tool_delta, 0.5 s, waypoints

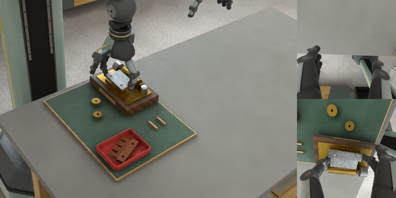R -26 759 968, 0 100 0, -80 -1 60, 75, tips 0 -48 145, 23 79 145, 0 45 146, -23 79 145. L 254 652 1241, 0 100 0, -80 0 -60, 126, tips 0 76 145, 23 -74 147, 0 -74 147, -23 -74 147. Base. Camera 830, 6 65 76, 100 -8 0

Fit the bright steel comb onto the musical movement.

R500500508500500500486t500508500i500500500m500488499r500500500 L500499500 B500500500
